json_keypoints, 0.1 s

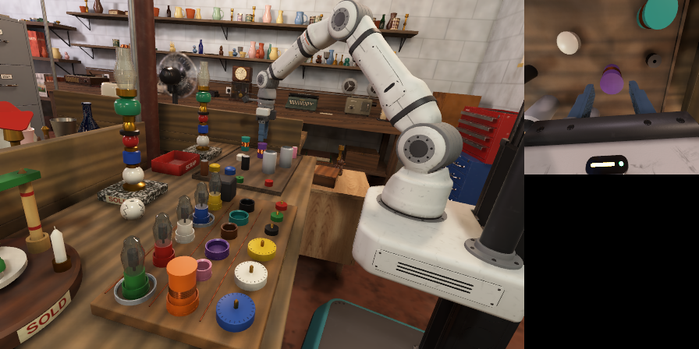R 612 -266 99, 0 1 -100, 19 -98 -1, 52. Camera 167 747 340, 37 -86 -35, -90 -42 9
{"arm": {"points": [611.9, -266.4, 219.0, 604.9, -230.2, 99.2, 618.3, -301.0, 98.7]}}

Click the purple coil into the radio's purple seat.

{"arm": {"points": [612.1, -266.4, 202.7, 605.1, -230.2, 82.9, 618.4, -301.0, 82.5]}}
